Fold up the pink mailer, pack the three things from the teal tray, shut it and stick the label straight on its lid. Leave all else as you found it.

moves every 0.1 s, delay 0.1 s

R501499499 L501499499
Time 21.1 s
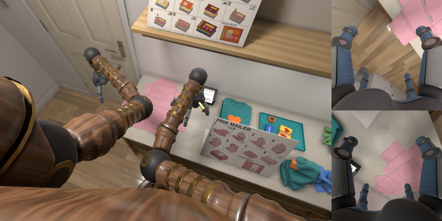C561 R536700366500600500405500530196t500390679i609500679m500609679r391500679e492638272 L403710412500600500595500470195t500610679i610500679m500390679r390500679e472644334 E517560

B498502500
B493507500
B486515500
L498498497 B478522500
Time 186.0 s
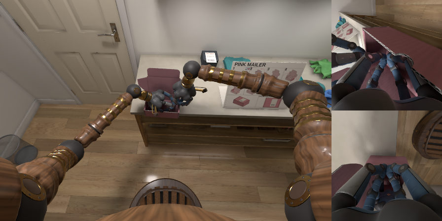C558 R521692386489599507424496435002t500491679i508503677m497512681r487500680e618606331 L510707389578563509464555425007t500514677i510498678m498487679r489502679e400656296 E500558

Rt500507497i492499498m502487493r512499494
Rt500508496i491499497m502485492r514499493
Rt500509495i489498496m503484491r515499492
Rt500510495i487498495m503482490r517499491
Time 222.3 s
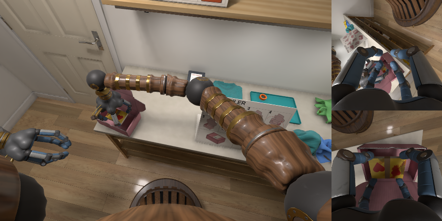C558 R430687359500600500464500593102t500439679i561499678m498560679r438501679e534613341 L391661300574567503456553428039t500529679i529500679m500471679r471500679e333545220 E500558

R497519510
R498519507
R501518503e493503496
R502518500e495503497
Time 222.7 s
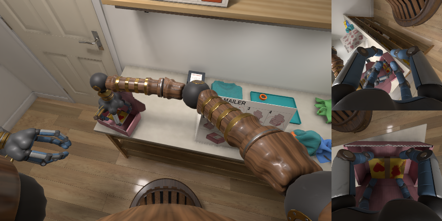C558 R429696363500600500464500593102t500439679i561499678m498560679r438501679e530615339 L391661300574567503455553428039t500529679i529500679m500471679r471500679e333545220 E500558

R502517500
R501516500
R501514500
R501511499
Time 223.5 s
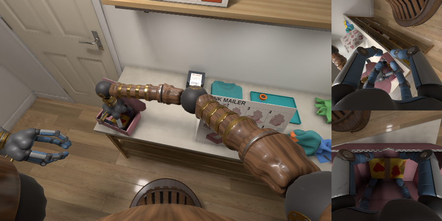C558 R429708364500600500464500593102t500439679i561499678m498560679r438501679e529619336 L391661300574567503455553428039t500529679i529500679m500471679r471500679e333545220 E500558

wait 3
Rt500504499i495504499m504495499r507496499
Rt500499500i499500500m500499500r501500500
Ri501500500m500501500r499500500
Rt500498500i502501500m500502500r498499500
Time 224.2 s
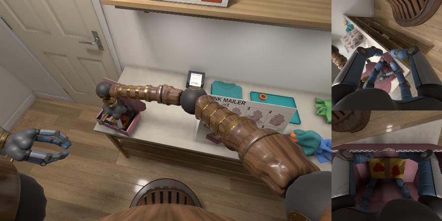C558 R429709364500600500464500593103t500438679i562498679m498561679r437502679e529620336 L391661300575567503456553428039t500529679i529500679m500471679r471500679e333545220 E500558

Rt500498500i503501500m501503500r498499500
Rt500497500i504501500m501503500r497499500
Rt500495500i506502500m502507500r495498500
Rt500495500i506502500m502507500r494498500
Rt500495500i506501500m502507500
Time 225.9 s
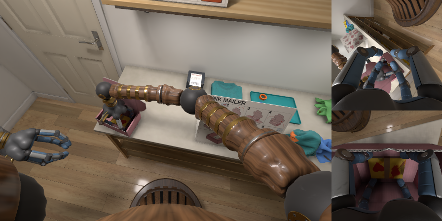C558 R429709364500600500464500593111t500435679i563499679m500565679r436501679e528620336 L391661300575567503456553428039t500529679i529500679m500471679r471500679e333545220 E500558

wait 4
Ri500499500m500499500r501500500
Rt500499500i501500500m500501500r499500500
Rt500498500i502500500m500502500r498500500
Rt500497500i503500500m500503500r497500500
Rt500496500i504500500m500504500r496500500
Rt500494500i508501500m500507500r493500500
Rt500494500i509501500m500507500r492500500
Rt500495499i508500500m500507500r493500500
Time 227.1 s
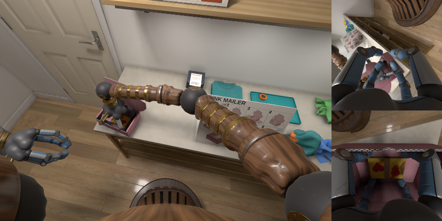C558 R429709364500600500464500593120t500430679i568500679m500569679r432500679e529620336 L391661300575567503456553428039t500529679i529500679m500471679r471500679e333545220 E500558

Ri506500500r494500500
hold
Rt500501500i501499500m500501500r498500500
Rt500504500i495499500m500495500r505501500
Rt500507500i489499499m500490499r511501499
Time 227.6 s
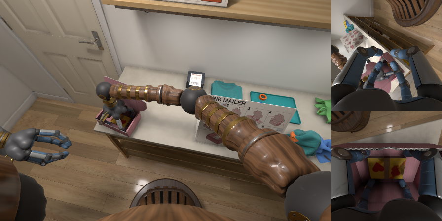C558 R429709364500600500464500593126t500427679i573501679m500573679r427499679e529620336 L391661300575567503456553428039t500529679i529500679m500471679r471500679e333545220 E500558

Rt500509500i486499499m499486499r514501499
Rt500505499i492500499m499492499r508500499
Rt500505500i495500500m500495500r505500500
R501496499t500501500i499501500m501499500r501500500
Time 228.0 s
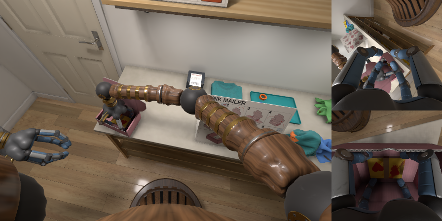C558 R429709364500600500464500593109t500435679i563499678m499564678r437500678e529620336 L391661300575567503456553428039t500529679i529500679m500471679r471500679e333545220 E500558

R501487499t500500501i500501500m501500500r500499500
R500478499t500499500i501500500m500501500r499500500
R500473498t500498500i502500500m500502500r498500500e499488507
R501472497t500506499i492501499m501492499r508499499e500487507
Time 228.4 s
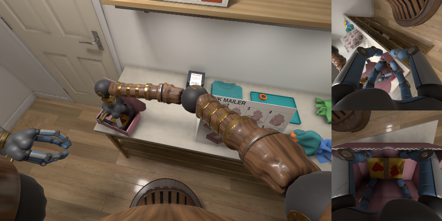C558 R429704364500600500464500593111t500434679i564499679m499564678r437501679e530618337 L391661300575567503456553428039t500529679i529500679m500471679r471500679e333545220 E500558

R503471495t500516497i478501496m501478496r522499496e502489507
R507472490t500524494i467501491m500467491r533499491e506493506
R514473482t500499501i502500501m500503501r498500501e514497506
R522475475t500496503i510500504m500510504r489500504e522500506
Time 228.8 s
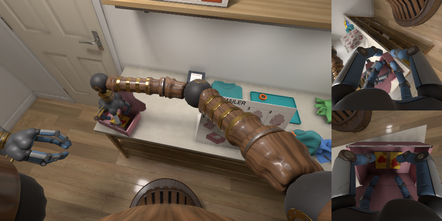C558 R430692362500600501464499593075t500450676i544500675m500544674r457500675e533614340 L391661300575567503456553428039t500529679i529500679m500471679r471500679e333545220 E500558

R532480471499498500500t500493503i515500505m500514505r485500505
R539485469499496499500
R545491468499494499500
R549496467499493499500e542510498
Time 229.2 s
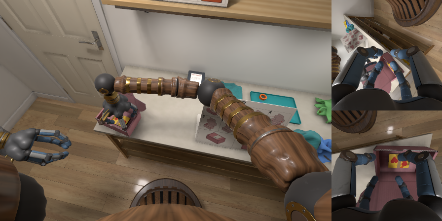C558 R443683350499600501462499592090t500445679i555500679m500555679r446500679e548617342 L391661300575567503456553428039t500529679i529500679m500471679r471500679e333545220 E500558

R550498467499493499500e543508497
R551497469499493499500e543507494
R552497475499491499500e545505493
R554497487499489499500e547499494
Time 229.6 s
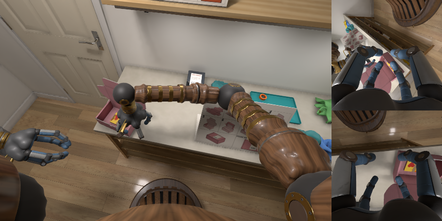C558 R464681336499600501452498588091t500445679i555500679m500555679r445500679e568621340 L390661300575567503456553428039t500529679i529500679m500471679r471500679e332545220 E500558

R554497505499486498500e549491496
R552496521499484498500e548484497
R550497530499484499500e546479497
R549497534499483499500
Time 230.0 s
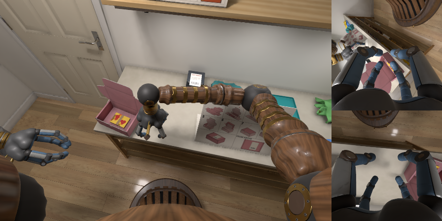C558 R486680338499600501435499576091t500445679i555500679m500555679r445500679e591618338 L390661301575567503456553428039t500529679i529500679m500471679r471500679e332545220 E500558

R547496535499483499500
R543496537500482499500
R535496543500481499500
R526496549500479499500e512474506
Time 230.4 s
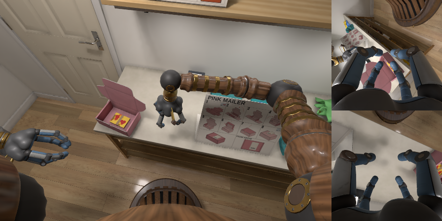C558 R506678353500600500417499556091t500445679i555500679m500555679r445500679e609609335 L390661300575567503456553428039t500529679i529500679m500471679r471500679e332545220 E500558

R518496554500478500500e502475510
R514496556500478500500e495479511
R513496556501478500500e491481512
R514496554501478500500e490483511
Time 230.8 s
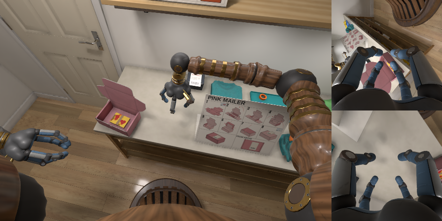C558 R515677377500600499403500526091t500445679i555500679m500555679r445500679e612599338 L390661300575567503456553428039t500529679i529500679m500471679r471500679e332545220 E500558

R518496552501478500500e490485510
R524496548501478500500e494487507
R533497539502479500500e504490501
R540498529502481500500e512492496
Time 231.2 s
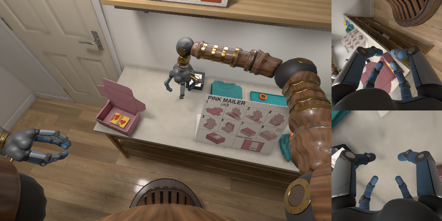C558 R523676400500600499400500492091t500445679i555500679m500555679r445500679e608591342 L390661300574567503455553428039t500529679i529500679m500471679r471500679e332545220 E500558

R543498521501484500500e515493494
R539498515501487500500e514495494
R530499510501490500500e510497495
R520499506501493500500
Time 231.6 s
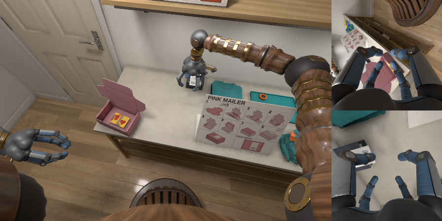C558 R540675411500600500406500467091t500445679i555500679m500555679r445500679e615588339 L390661300574567503455553428039t500529679i529500679m500471679r471500679e332545219 E500558

R509499502
hold
R500499499
hold
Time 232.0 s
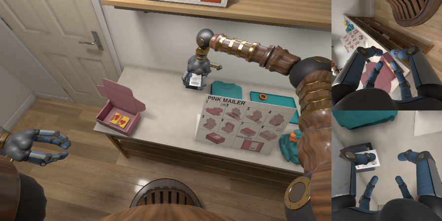C558 R545675413500600500408500461091t500445679i555500679m500555679r445500679e617588338 L390661300575567503456553428039t500529679i529500679m500471679r471500679e332545219 E500558

hold
hold
L502499499
hold
hold
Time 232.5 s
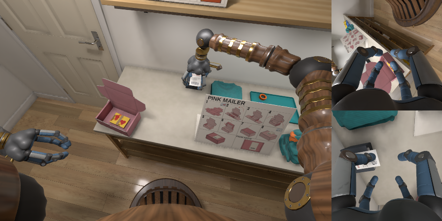C558 R545675413500600500408500461091t500445679i555500679m500555679r445500679e617588338 L390661300575567503456553428039t500529679i529500679m500471679r471500679e332545220 E500558

hold
B499497500
B498490500
B496481500
L504497498 B494473500
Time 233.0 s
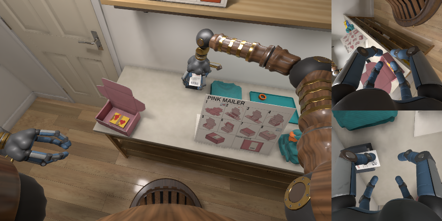C558 R546675413501600500408501461091t500445679i555500679m500555679r445500679e618588338 L391662300575566503456553428039t500529679i529500679m500471679r471500679e333545219 E500558

B492465500
B491457500
B490450500
B489445500
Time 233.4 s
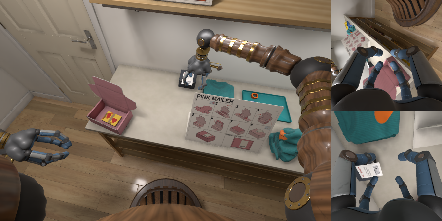C558 R546675413500600500408500461091t500445679i555500679m500555679r445500679e618588338 L391661300575567503455553428039t500529679i529500679m500471679r471500679e333545219 E500558

B487441500
B487437500
B486435500
B486433500
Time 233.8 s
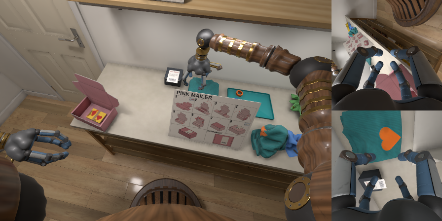C558 R545675413500600500408500461091t500445679i555500679m500555679r445500679e617588338 L391661300575567503456553428039t500529679i529500679m500471679r471500679e332545219 E500558

R501500499 B485433499
B486434499
B487436500
B487439500
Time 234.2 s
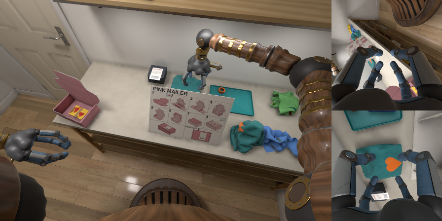C558 R545675413500600500408500461091t500445679i555500679m500555679r445500679e616588338 L390661300574567503455553428039t500529679i529500679m500471679r471500679e331545219 E500558

B488443500
B489448500
B491455500
B492462500
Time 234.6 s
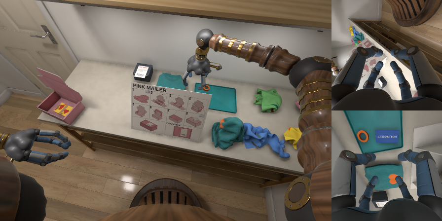C558 R545675413500600500408500461091t500445679i555500679m500555679r445500679e616588338 L390661300574567503455553428039t500529679i529500679m500471679r471500679e331545220 E500558

B493469500
B495477500
L499500499 B497486500
hold
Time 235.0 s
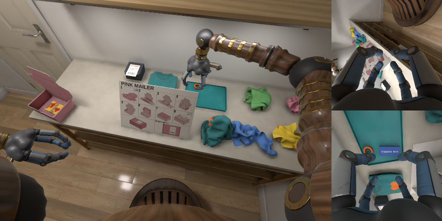C558 R544675413500600500408500461091t500445679i555500679m500555679r445500679e616588338 L390661300574567503455553428039t500529679i529500679m500471679r471500679e331545220 E500558

hold
hold
hold
hold
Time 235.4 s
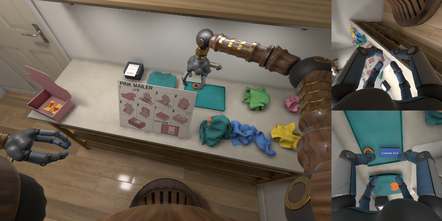C558 R545675413500600500408500461091t500445679i555500679m500555679r445500679e617588338 L390661300575567503456553428039t500529679i529500679m500471679r471500679e332545220 E500558

hold
hold
hold
hold
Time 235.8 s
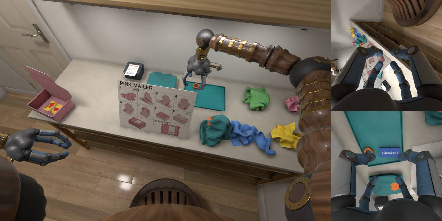C558 R545675413500600500408500461091t500445679i555500679m500555679r445500679e617588338 L390661300574567503455553428039t500529679i529500679m500471679r471500679e332545220 E500558

R500510497
R500521494
R500530491
R501532491
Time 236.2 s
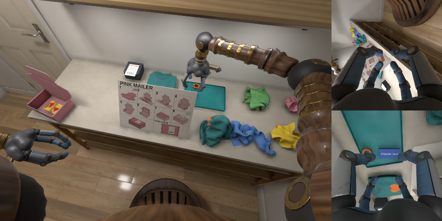C558 R545680412500600500408500461091t500445679i555500679m500555679r445500679e617591337 L390661300575567503456553428039t500529679i529500679m500471679r471500679e332545220 E500558

R501527492e496513498
R500519495
R500509497
R500502498
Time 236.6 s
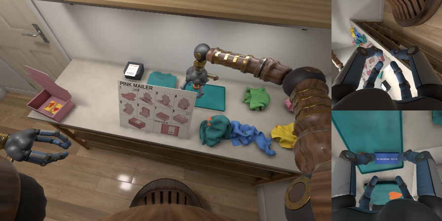C558 R545692409500600500408500461091t500445679i555500679m500555679r445500679e615597336 L390661300574567503455553428039t500529679i529500679m500471679r471500679e332545219 E500558

hold
hold
R502510499
R502520499
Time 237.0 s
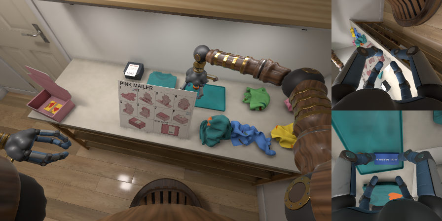C558 R545693409500600501408500461091t500445679i555500679m500555679r445500679e616597336 L390661300575567503456553428039t500529679i529500679m500471679r471500679e332545220 E500558

R501524498
R501523498500501500500
R501518498e493508501
R501514499e494505501
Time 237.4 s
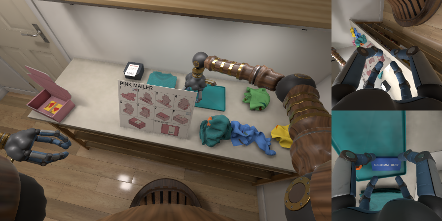C558 R545704409500600500408500462091t500445679i555500679m500555679r445500679e613603335 L390661300574567503455553428039t500529679i529500679m500471679r471500679e332545220 E500558

R501512499e494506501
R501511498
R501506499
hold
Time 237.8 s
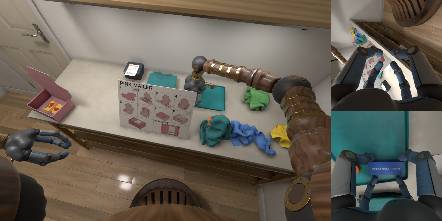C558 R545709408500600500407500462091t500445679i555500679m500555679r445500679e612605335 L390661300574567503456553428039t500529679i529500679m500471679r471500679e332545220 E500558

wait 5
L500499499
hold
L501499499
hold
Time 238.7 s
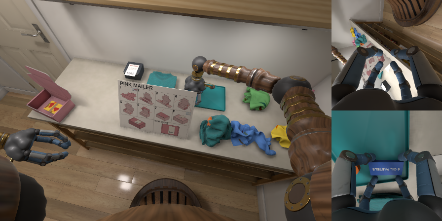C558 R545709409500600500408500462091t500445679i555500679m500555679r445500679e611605335 L390661300575567503456553428039t500529679i529500679m500471679r471500679e332545220 E500558

Rt500504500i495500500m499496500r505500500
hold
Rt500504500i495500500m500495500r505500500
Rt500504500i495500500m500495500r505500500
Rt500504500i495500500m500496500r505500500
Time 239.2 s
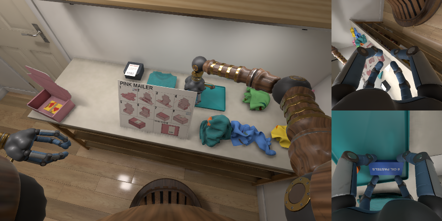C558 R545709409500600500408500462082t500449679i550500679m500550679r450500679e611605335 L390661300575567503456553428039t500529679i529500679m500471679r471500679e332545219 E500558

Rt500504500i495500500m500495500r505500500
Rt500504500i495500500m500496500r505500500
Rt500501500i495500500m500495500r501500500
Rt500502499i496500498m500496498r505500498
Rt500506498i491501497m501491497r510500497
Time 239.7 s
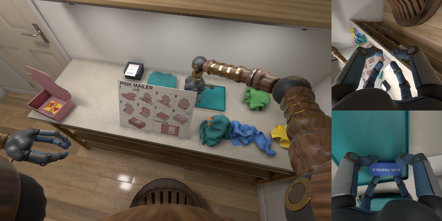C558 R545709409500600500408500462073t500453679i545499679m499545679r454500679e611605335 L390661300575567503456553428039t500529679i529500679m500471679r471500679e332545219 E500558

Rt500509497i488501495m501488495r514499495
Rm502489496r512498496
Ri489502496m502490497
Ri490503497m503491498r510496497
Ri490504497
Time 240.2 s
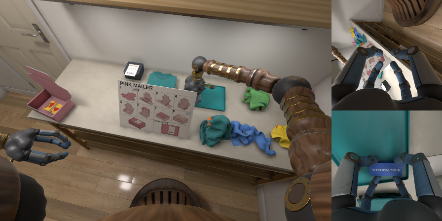C558 R545709409500600500408500462068t500455678i543498678m498543677r458502678e611605335 L390661300575567503456553428039t500529679i529500679m500471679r471500679e332545219 E500558

hold
hold
Ri490504497m504491497r511495496
hold
Ri490505497r511494496
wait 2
R500489499m505491497r510493497
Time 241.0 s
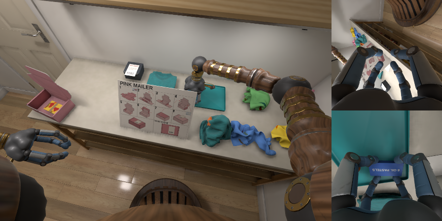C558 R545709409500600500408500462068t500455678i543498678m498543678r458501678e611605335 L390661300575567503456553428039t500529679i529500679m500471679r471500679e332545219 E500558

R500479499
R501473500
R499469500
R496463503i490506497m506491497r511492496e500480508
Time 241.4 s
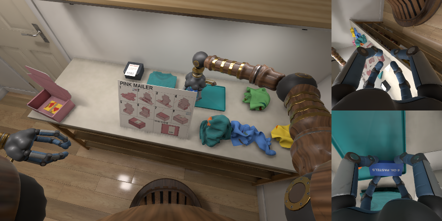C558 R544700409500600500407500462068t500455678i543498678m498543678r458501678e613602335 L390661300575567503456553428039t500529679i529500679m500471679r471500679e332545219 E500558

R493459505e497478510
R491458506e495479510
R491461505e494481510
R494470504e494485508
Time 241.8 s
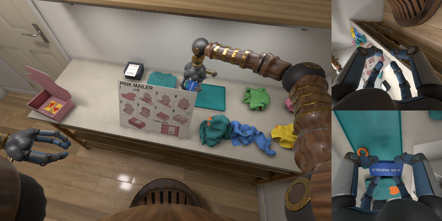C558 R541682411500600501408500462068t500455678i543499678m498543678r458501678e614593338 L390661300575567503456553428039t500529679i529500679m500471679r471500679e332546219 E500558

R496480502e494491506
R498489501e495496504
Ri490507497m507491497e497499502
hold
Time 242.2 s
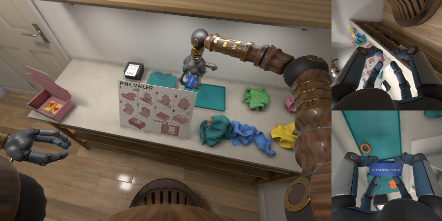C558 R539675412500600500408500462068t500455678i543499678m498543678r458501678e613588340 L390661300575567503455553428039t500529679i529500679m500471679r471500679e332545219 E500558

hold
B500502500
B501506500
B503513500
B505521499
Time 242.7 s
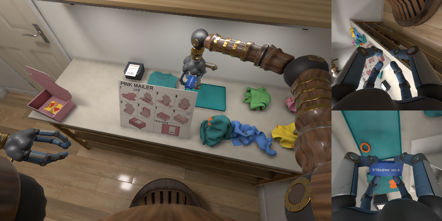C558 R538675413500600500408500462068t500455678i543499678m498543678r458501678e613588340 L390661300574567503455553428039t500529679i529500679m500471679r471500679e332545219 E500558

B506528499
Ri490508496m508491496r510492496 B507533499
B508539500
B509544499
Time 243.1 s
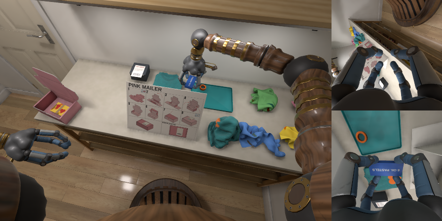C558 R539675413500600500408500462068t500455678i543499678m499543678r458501678e615588340 L390661300574567503455553428039t500529679i529500679m500471679r471500679e334545219 E500558

B510548499
B511552499
B512556499
B513558499
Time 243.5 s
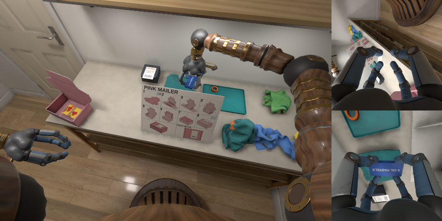C558 R539675413500600500408500462068t500455678i543499678m499543677r458501678e615588340 L390661300574567503455553428039t500529679i529500679m500471679r471500679e334545219 E500558

B513559499
R501499499 B513559499
B513559499
B512558499
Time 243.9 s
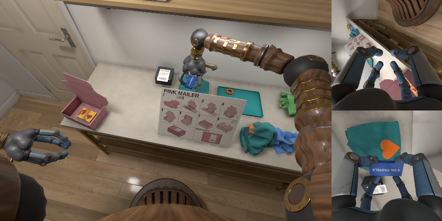C558 R539675412500600500408500462068t500455678i543499678m499543677r458501678e616588339 L390661300575567503456553428039t500529679i529500679m500471679r471500679e335545219 E500558

B512556498
B511554499
B511551499
B510546499
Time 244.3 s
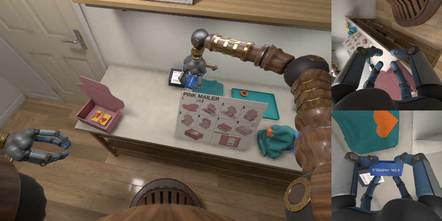C558 R539675412500600500408500462068t500455678i543499678m499543677r458501678e616588339 L390661300575567503456553428039t500529679i529500679m500471679r471500679e335545219 E500558

B509541499
B507536500
B506530499
B505523499
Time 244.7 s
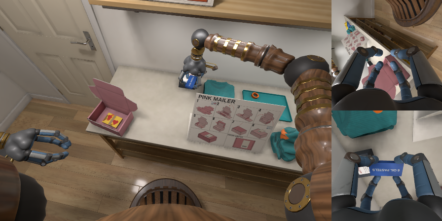C558 R540675412500600500408500462068t500455678i543499678m499543677r458501678e616588339 L391661300575567503456553428039t500529679i529500679m500471679r471500679e334545219 E500558

B504516500
B502509500
hold
hold
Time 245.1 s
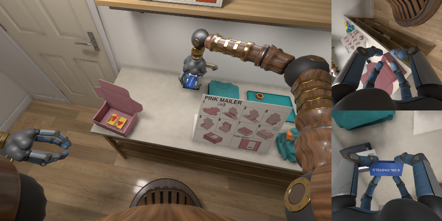C558 R540675412500600500408500462068t500455678i543499678m499543677r458501678e614588340 L391661300575567503456553428039t500529679i529500679m500471679r471500679e333545219 E500558

hold
hold
hold
hold
